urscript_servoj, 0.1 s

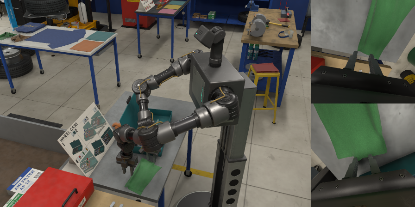R joints 69 0 -119 86 -60 -19 -56, 393 -31 861, 0 0 -100, 80 -61 0, 31. L joints 76 12 -107 72 -67 -7 33, 547 127 940, 0 0 -100, -88 47 0, 34. Torso joints 932. Base. Camera 557 1325 2168, -12 -83 -54, -99 15 -2
servoj([1.1958, -0.0016, -2.0817, 1.5019, -1.0385, -0.3393, -0.9818]) # right
rq_move(182) # right
servoj([1.3323, 0.2023, -1.8732, 1.2561, -1.1716, -0.1195, 0.5791]) # left
rq_move(175) # left
set_torso([0.932])
set_base([0.000, 0.000, 0.0000])

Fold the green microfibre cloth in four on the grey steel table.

servoj([1.1902, -0.0030, -2.0849, 1.4916, -1.0324, -0.3392, -0.9895]) # right
set_base([0.000, 0.000, -0.0002])
